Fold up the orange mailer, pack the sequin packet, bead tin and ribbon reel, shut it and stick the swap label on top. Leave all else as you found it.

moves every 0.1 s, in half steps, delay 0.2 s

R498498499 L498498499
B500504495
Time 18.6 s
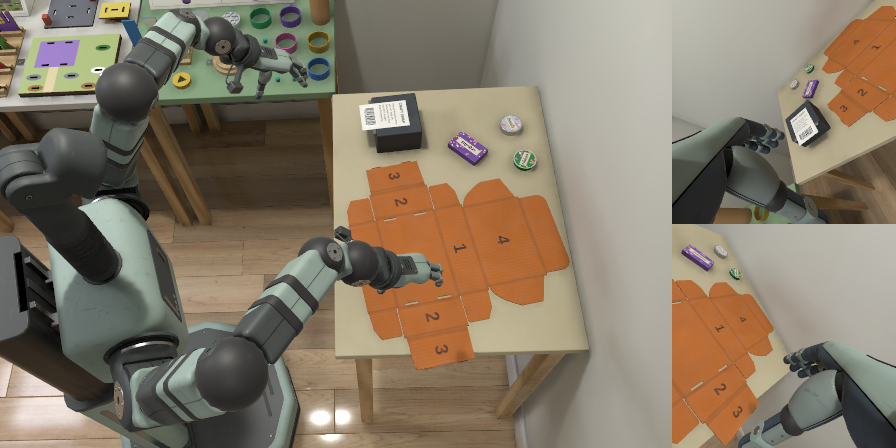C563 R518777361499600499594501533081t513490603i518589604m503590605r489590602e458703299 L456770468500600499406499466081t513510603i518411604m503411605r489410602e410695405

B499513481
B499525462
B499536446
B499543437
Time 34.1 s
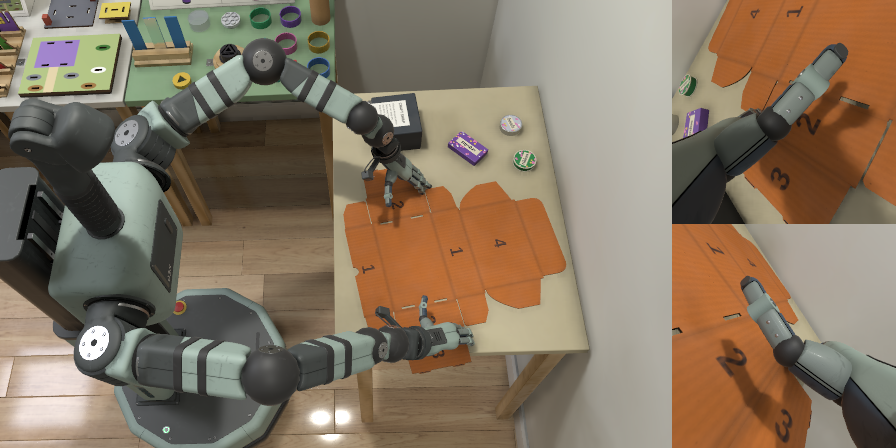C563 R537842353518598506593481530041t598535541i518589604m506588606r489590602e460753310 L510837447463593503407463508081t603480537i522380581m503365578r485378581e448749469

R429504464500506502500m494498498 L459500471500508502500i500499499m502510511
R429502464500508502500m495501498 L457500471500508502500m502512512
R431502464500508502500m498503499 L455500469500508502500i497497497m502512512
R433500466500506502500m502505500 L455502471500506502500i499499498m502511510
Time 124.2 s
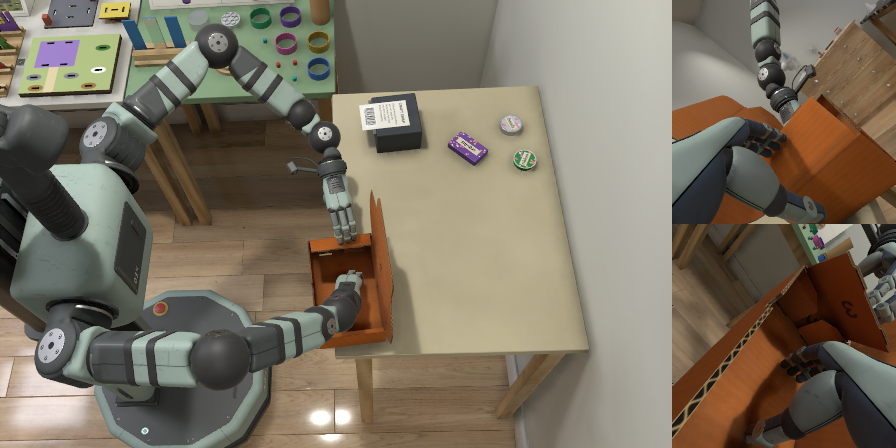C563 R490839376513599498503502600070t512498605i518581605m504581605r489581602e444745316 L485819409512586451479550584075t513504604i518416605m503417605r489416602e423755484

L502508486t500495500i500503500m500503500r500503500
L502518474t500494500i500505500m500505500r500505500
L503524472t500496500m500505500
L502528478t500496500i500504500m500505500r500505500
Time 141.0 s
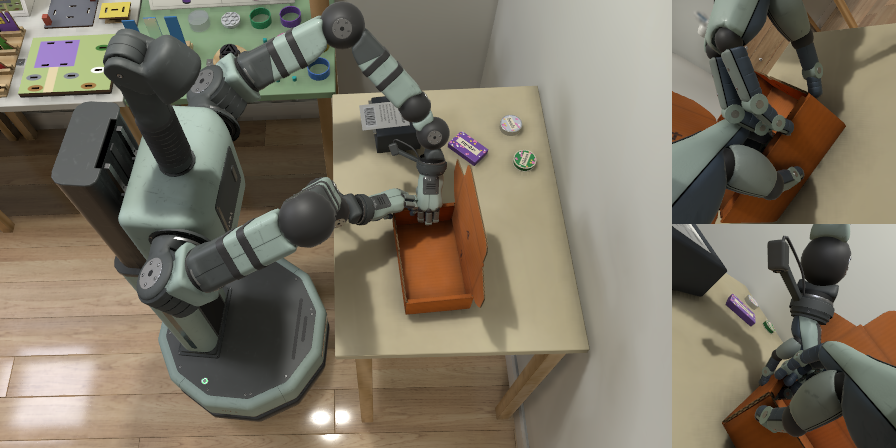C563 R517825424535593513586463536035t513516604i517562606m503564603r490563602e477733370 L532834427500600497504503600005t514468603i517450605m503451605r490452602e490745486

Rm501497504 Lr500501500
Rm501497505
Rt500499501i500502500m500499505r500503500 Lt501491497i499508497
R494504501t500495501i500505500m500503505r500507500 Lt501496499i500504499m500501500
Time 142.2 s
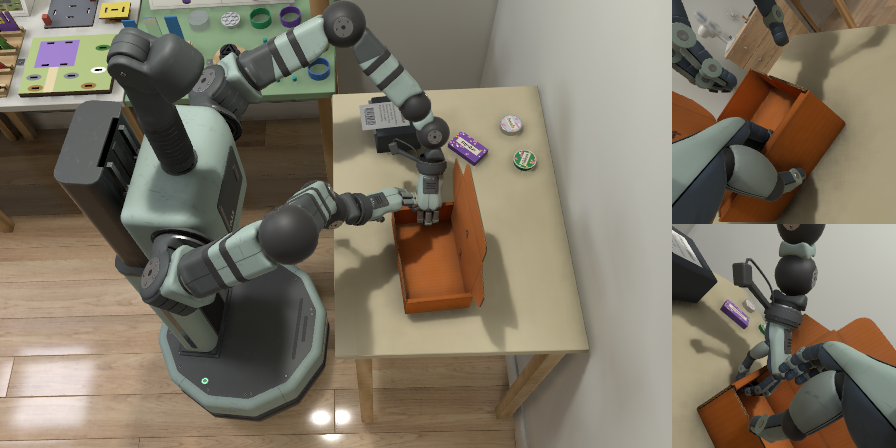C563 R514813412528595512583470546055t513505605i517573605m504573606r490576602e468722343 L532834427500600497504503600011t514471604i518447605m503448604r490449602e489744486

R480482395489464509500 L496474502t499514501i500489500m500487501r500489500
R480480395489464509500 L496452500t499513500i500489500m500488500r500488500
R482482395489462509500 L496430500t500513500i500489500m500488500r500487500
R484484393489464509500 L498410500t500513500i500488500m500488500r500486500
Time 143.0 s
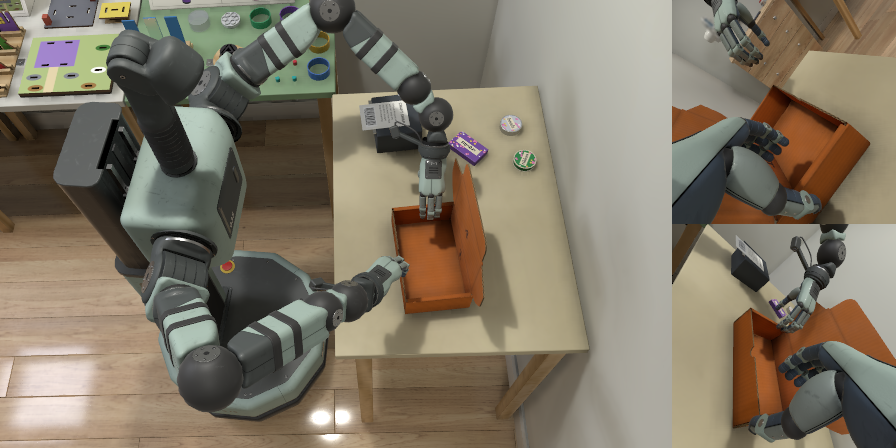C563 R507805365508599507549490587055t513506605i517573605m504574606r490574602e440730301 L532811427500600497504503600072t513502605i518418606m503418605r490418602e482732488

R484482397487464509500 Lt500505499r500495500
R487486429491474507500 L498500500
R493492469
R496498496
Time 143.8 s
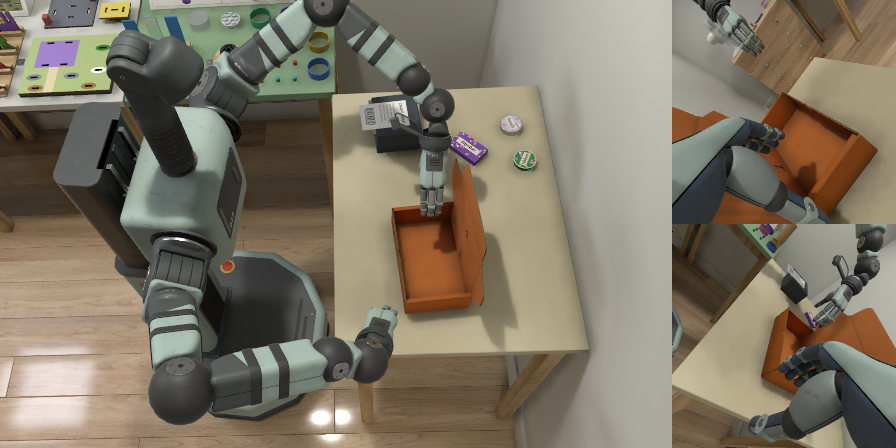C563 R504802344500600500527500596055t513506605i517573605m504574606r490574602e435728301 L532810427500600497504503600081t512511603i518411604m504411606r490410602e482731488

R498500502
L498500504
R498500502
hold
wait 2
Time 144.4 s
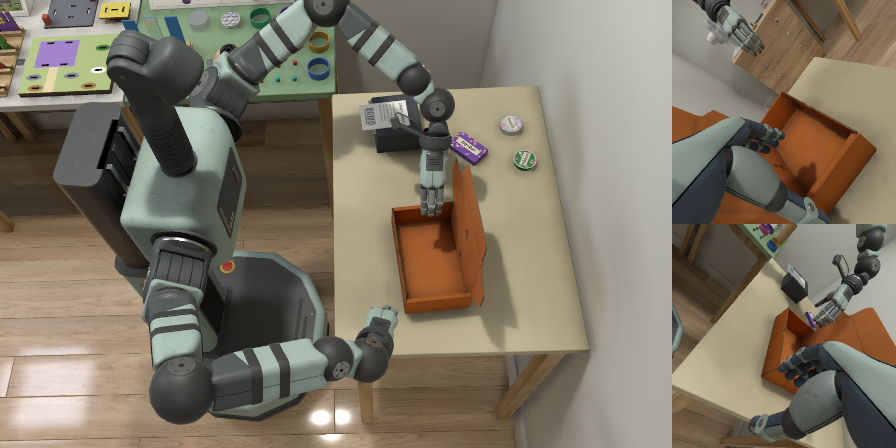C563 R504802344500600500527500596055t513506605i517573605m504574606r490574602e435728301 L532810427500600497504503600081t512511603i518411604m504411606r490410602e482731488

L494498501 B502500500
L488498503 B505500499
L482500506 B508501498
L478502506 B511501498
L475500508500498500500 B513501498
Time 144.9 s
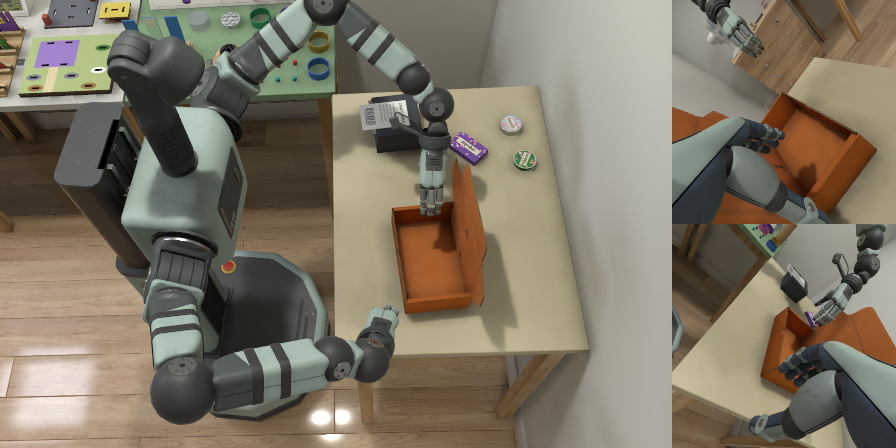C563 R505802344500600500527500596055t513506605i517573605m504574606r490574602e437728301 L532810427500600497504503600081t512511603i518411604m504411606r490410602e483731489

L471498509 B514501497
L467498507 B515501496
L469498507 B515501497
L471500509500498500500 B514500497
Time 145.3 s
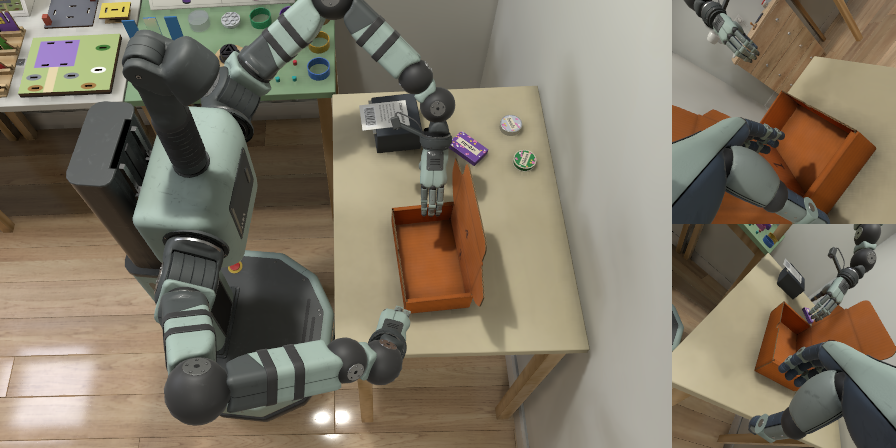C563 R510802343500600500528500596055t513506605i517573605m504574606r490574602e442728300 L532810427500600497504503600081t512511603i518411604m504411606r490410602e486728491

L473500507e490500519 B513500497
L477498507e492502515 B511501498
L482498504 B508501499
L486498504 B505500499
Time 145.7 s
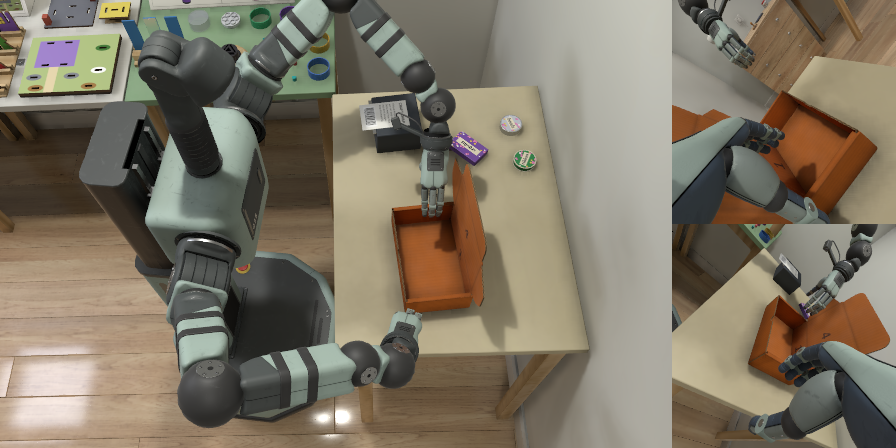C563 R516802342500600500528500596055t513506605i517573605m504574606r490574602e446728300 L533811427500600497504503600081t512511603i518411604m504411606r490410602e490728494

hold
L496498500
hold
hold
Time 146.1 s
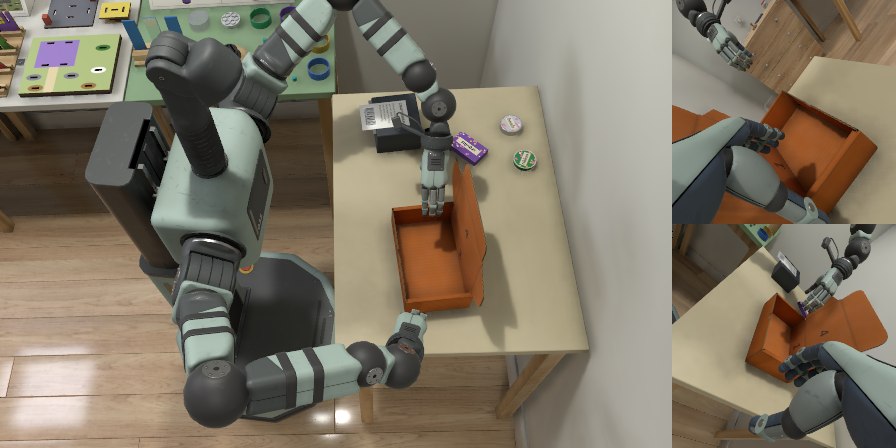C563 R516802341500600500529500596055t513506605i517573605m504574606r490574602e447728299 L532810427500600497504503600081t512511603i518411604m504411606r490410602e490727494

hold
hold
hold
hold
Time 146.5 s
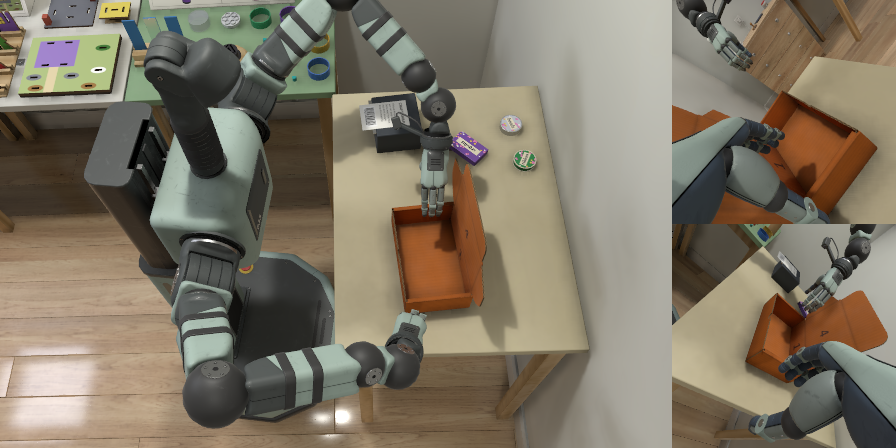C563 R517802341500600500529500596055t513506605i517573605m504574606r490574602e447728299 L533810427500600497504503600081t512511603i518411604m504411606r490410602e490727494

L484494520500480500500
L470492540500458500500
L464490552500448500500
L466490552500448500500
L473490549500450502500
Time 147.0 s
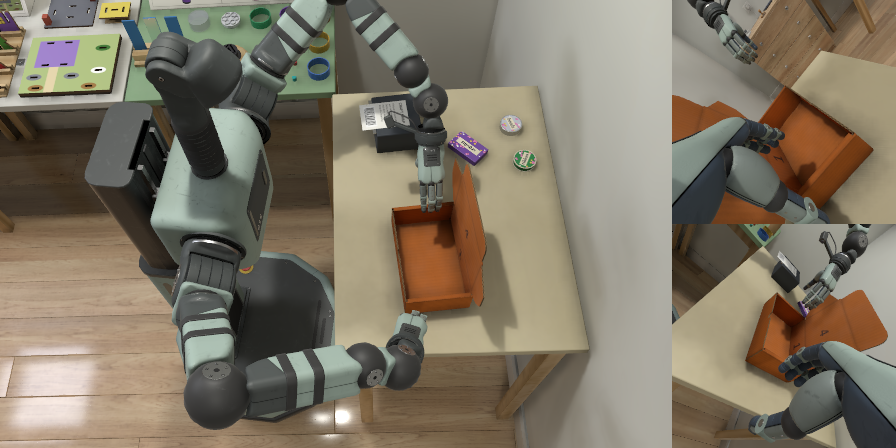C563 R517802341500600500529500596055t513506605i517573605m504574606r490574602e447728299 L529810432500600497485503599081t512511603i518411604m504411606r490410602e482725503

L477492549500450502500
L480492555500448500500
L483492560500448500500
L489492562500448500500
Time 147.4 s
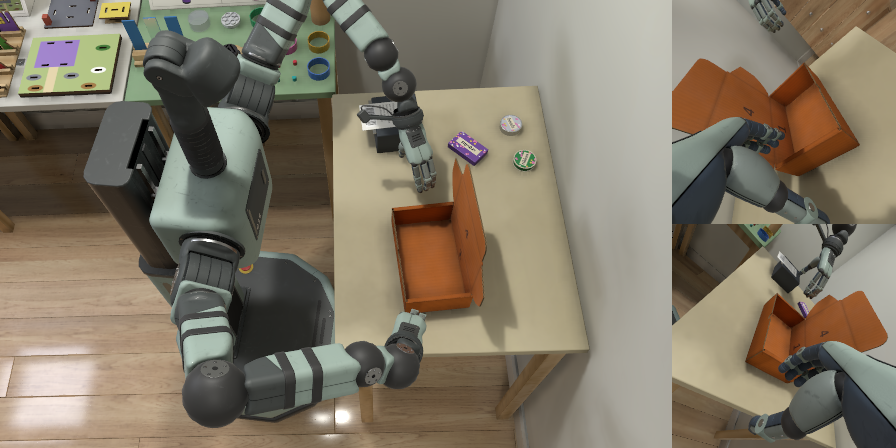C563 R517802341500600500529500596055t513506605i517573605m504574606r490574602e447728299 L523808444501600497447503585081t512511603i518411604m504411606r490410602e470725512

L497494561502450502500
L508496557502450502500e473498511
L516496553500448502500e487502508
L525498541500448500500e503494494
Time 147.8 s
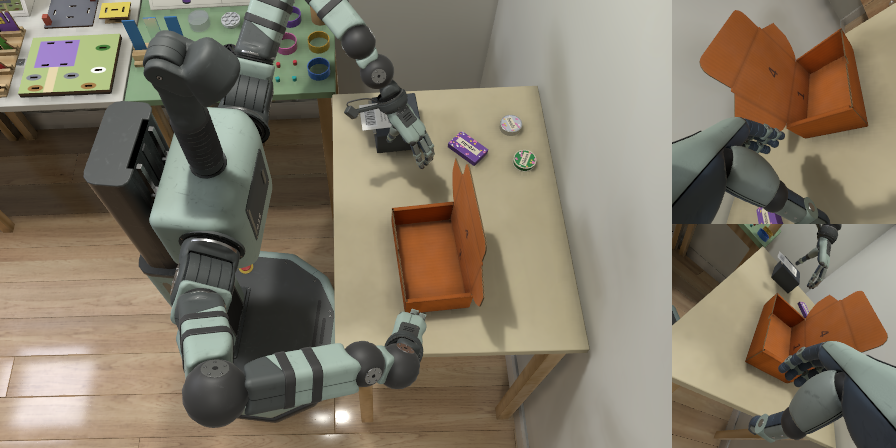C563 R516802342500600500529500596055t513506605i517573605m504574606r490574602e447728299 L522807455501600498423502563081t512511603i518411604m504411606r490410602e461725517

L532498535502450500500e517480474
L539498526502450500500
L542496519500448500500
L548498515500448500500
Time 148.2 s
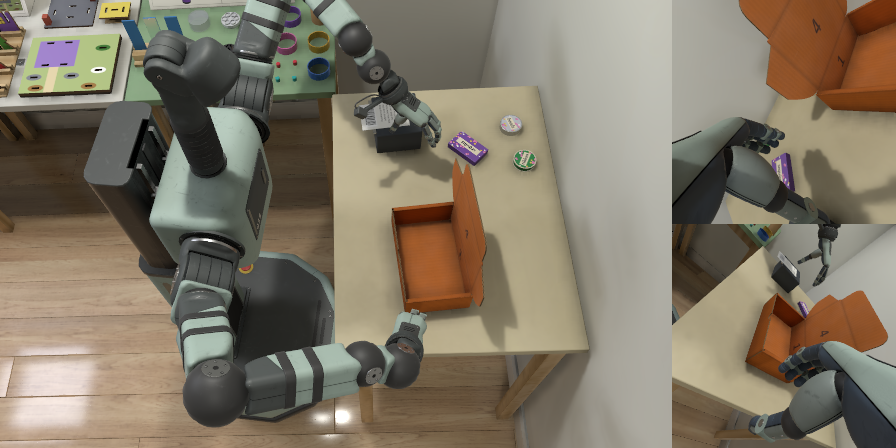C563 R516802342500600500529500596055t513506605i517573605m504574606r490574602e447728299 L530807464501600499404501526081t512511603i518411604m504411606r490410602e463722513

L554498514500448500500
L558498512500450500500
L555500510500450500500
L551500508500448500500
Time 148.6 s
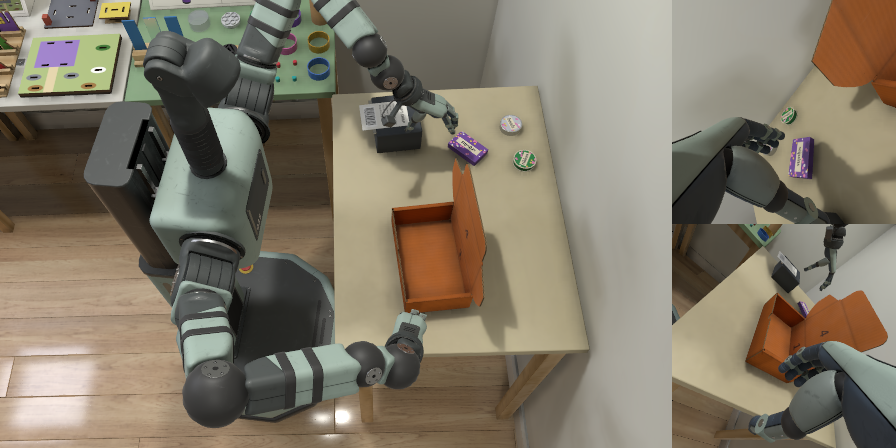C563 R516802341500600500529500596055t513506605i517573605m504574606r490574602e447728299 L539806467501600499400501494081t512511603i518411604m504411606r490410602e473716499

L548500511500448500500
L554502516500448500500
L557508522498450500500
L552522528498450500500
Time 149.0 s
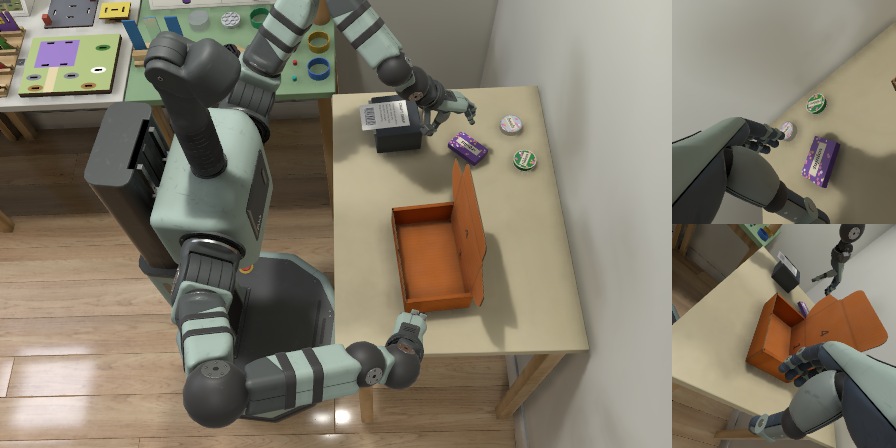C563 R516802341500600500529500596055t513506605i517573605m504574606r490574602e447728299 L550807469500600500409500458081t512511603i518411604m504411606r490410602e484715484

L542540532500454500500
L525568525502472500500
L512584515500488500500
L501560508
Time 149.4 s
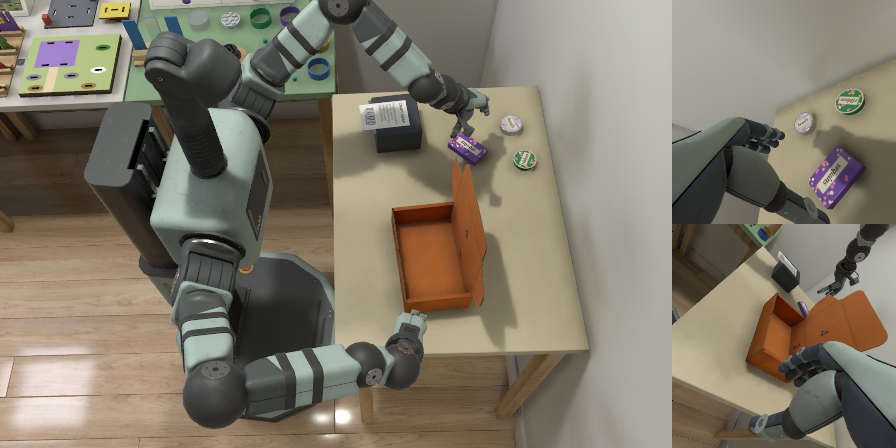C563 R517802341500600500529500596055t513506605i517573605m504574606r490574602e447728299 L561813474500600500428500430081t512511603i518411604m504411606r490410602e495724476

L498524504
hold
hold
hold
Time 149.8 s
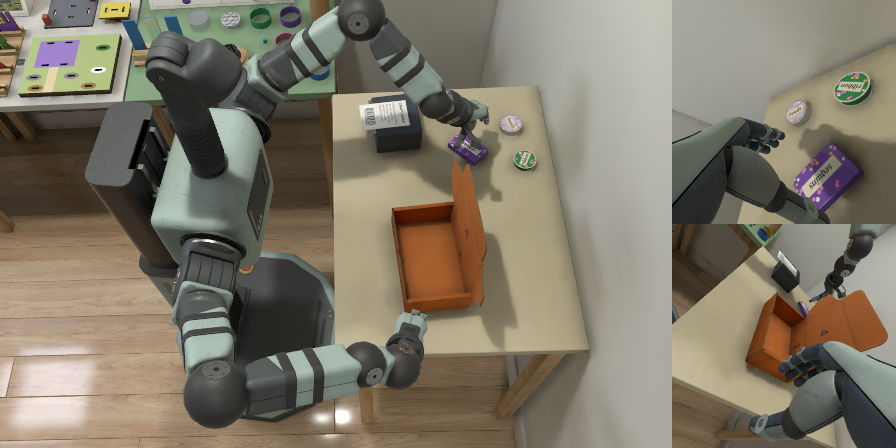C563 R517802341500600500529500596055t513506605i517573605m504574606r490574602e447728299 L562823476500600500430500428081t512511603i518411604m504411606r490410602e498728476

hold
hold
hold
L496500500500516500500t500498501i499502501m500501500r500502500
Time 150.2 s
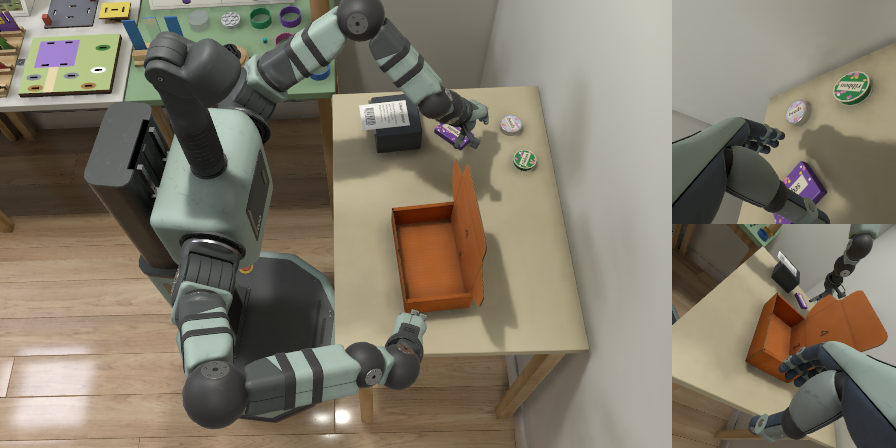C563 R516802341500600500529500596055t513506605i517573605m504574606r490574602e447728299 L562823476500600500430500428081t512511603i518411604m504411606r490410602e498728476

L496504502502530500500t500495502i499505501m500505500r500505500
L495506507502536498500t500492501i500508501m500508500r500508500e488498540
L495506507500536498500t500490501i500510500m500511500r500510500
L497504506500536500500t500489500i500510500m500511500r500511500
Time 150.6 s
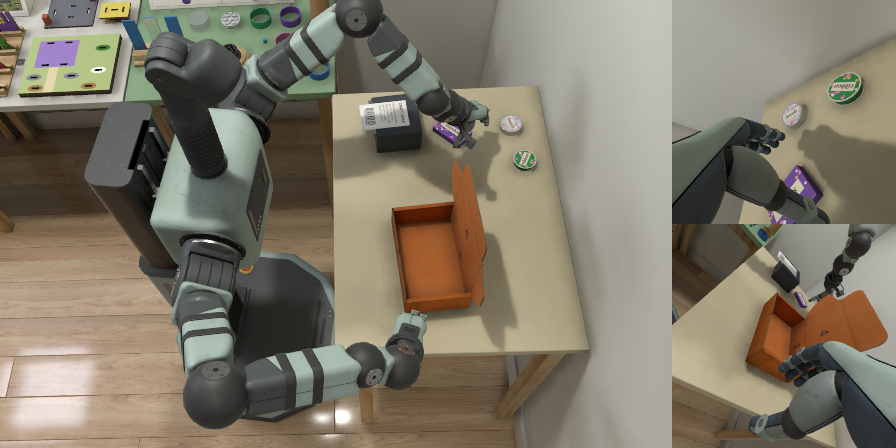C563 R516802341500600500529500596055t513506605i517573605m504574606r490574602e447728299 L561824476500600501421500439081t513508604i517415605m504413606r490414602e496727480

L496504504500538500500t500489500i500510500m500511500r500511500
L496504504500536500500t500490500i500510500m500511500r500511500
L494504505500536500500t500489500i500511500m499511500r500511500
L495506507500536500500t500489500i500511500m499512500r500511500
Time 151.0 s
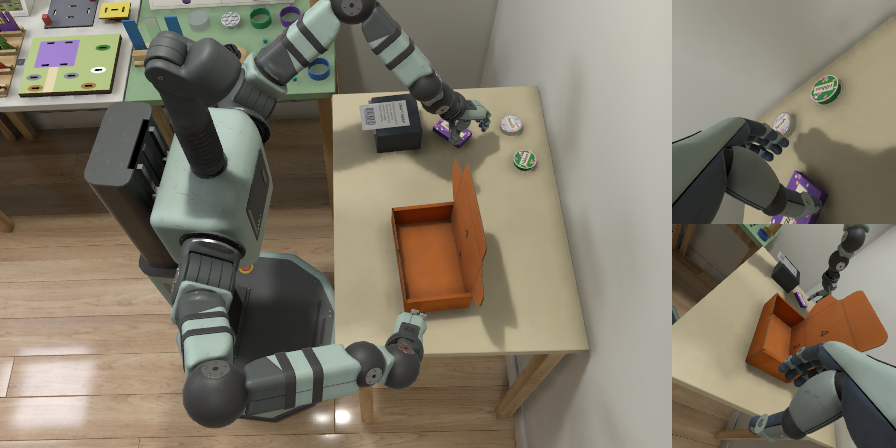C563 R516802341500600500529500596055t513506605i517573605m504574606r490574602e447728299 L561825477500600500408500462055t513495605i517428606m504427606r490427602e493727488

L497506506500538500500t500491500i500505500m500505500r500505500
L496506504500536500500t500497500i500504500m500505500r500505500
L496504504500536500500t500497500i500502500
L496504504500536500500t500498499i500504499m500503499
